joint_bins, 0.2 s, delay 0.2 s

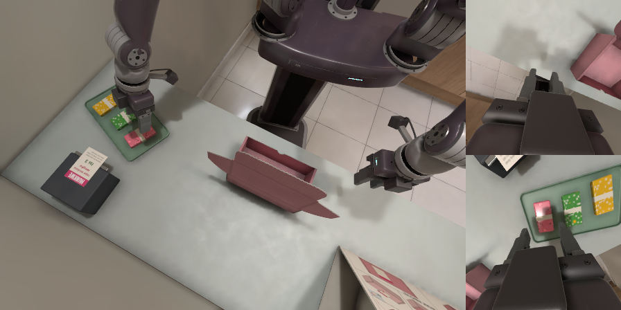R joints 41 41 -5 113 0 16 -2, 402 -488 942, 20 -17 -97, -64 -77 1, 60. L joints -11 36 -10 117 0 36 12, 438 116 979, 0 0 -100, 3 -100 0, 30. Torso joints 720. Base. Camera 653 -204 1488, -36 -2 -93, -22 97 7

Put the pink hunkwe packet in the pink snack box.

129 142 132 118 129 119 126 163 128 128 128 128 128 128 128 82 128 128 128 128
